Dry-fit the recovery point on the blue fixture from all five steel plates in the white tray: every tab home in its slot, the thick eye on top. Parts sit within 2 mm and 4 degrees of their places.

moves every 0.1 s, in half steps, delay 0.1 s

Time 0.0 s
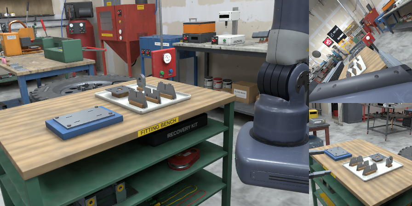C518 R603530519451508587580543541110e590456443

hold
E510501
E534504
E567509
E598513
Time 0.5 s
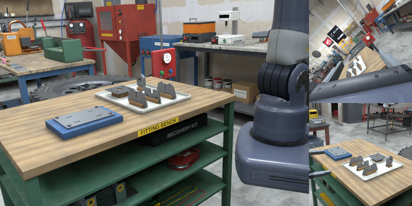C518 R603530519451508587580543541110e590456443

E620516
E627517
E617516
E594513
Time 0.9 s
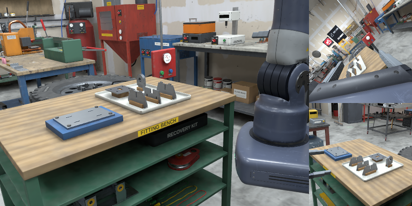C518 R603530519451508587580543541110e590456443

E559508
hold
hold
hold
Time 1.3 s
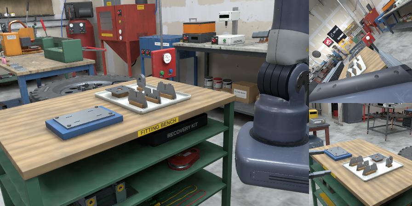C518 R603530519451508587580543541110e590456443

hold
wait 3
B502495492
B505486478
B509475463
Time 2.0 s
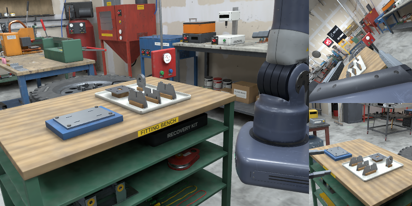C518 R605530520453508588581543540110e591456446

B512466450
B514460440
B515456434
B515455432
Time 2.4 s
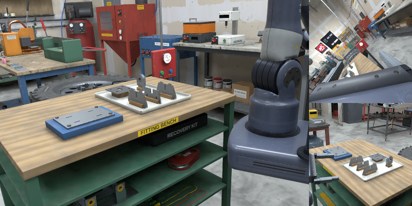C518 R617530534465508593586543528110e592456460

R501500502 B515456434
B513461441
B511469453
B508478466
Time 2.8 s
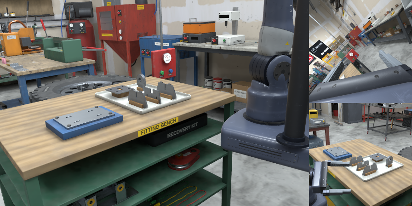C518 R639530551486508599590543509110e600456485

B505489482
hold
hold
hold
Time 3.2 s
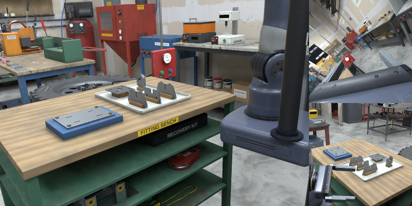C518 R644530553491508599590543505110e601456488

hold
R488506507497492499500
R472514516492484498494
R454524524487474493500
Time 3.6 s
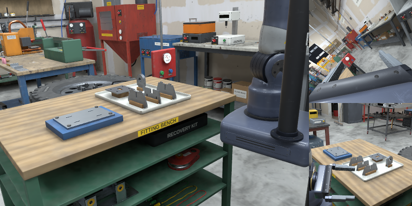C518 R643530554488508599590543507110e601456488

R438532528483466491493
R423542527479458487500
R413548524475448484494
R410550516476446481500
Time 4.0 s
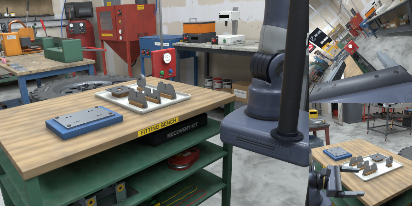C518 R627539560461525589588538528094e603456490

R413550508478446478493
R413550501481444474500
R421550494483444473494
R430548489484444472500
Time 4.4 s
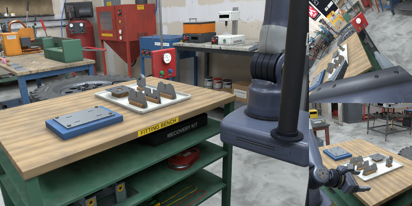C518 R608550561436546561576530558080e605457493

R435546486488444470494
R441542485491446471500
R446540485494446469494
R454538487497446470500
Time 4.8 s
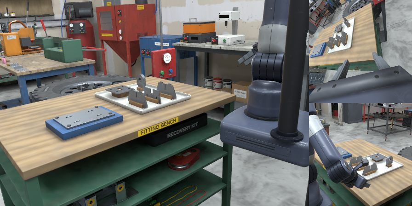C518 R594560559430566526552522583068e605457498

R456536488499446470493
R460532490503446469500
R462530494506444469494
R464528497508446470500
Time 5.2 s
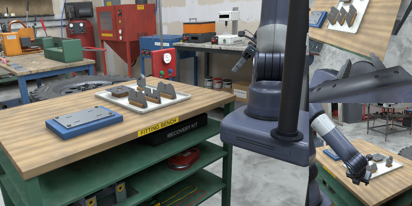C518 R585568556443582499517513598055e603458503

R464524502511446471494
R463520503513446474500
R461518508514446476494
R456516511517446477500
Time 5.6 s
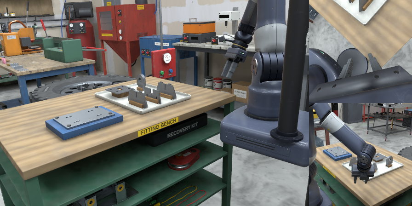C518 R577573557465593487477505597043e598458506

R451512514519444478494
R444508515523444480500
R438504516524446482494
R430502514523446485500
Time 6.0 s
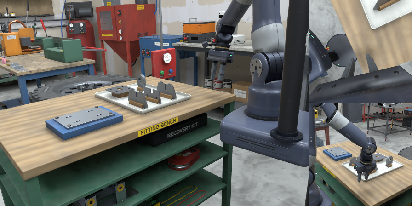C518 R565576561487599491438499579031e591459508

R426500512524446486500
R417496508525444488500
R411492502525444491500
R403490495527444494500
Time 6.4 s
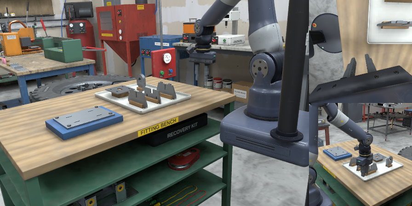C518 R547575563498600507411495545030e584460508

R399488488528444496500
R391484478526444497500
R388484469525444500500
R391482461526446501500
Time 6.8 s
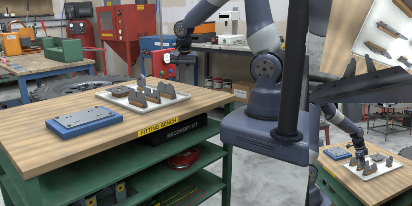C518 R527573561496597524400495507030e578460505

R393482452524448502500
R397480443521452504500
R408482439518456504500
R420482439516460505500
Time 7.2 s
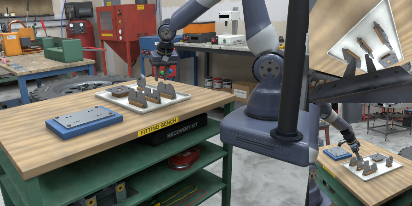C518 R500568549481590538407497463030e570462499

R432484444514464504500
R448486453510472506500
R462490462507480505500
R475494473506486503500
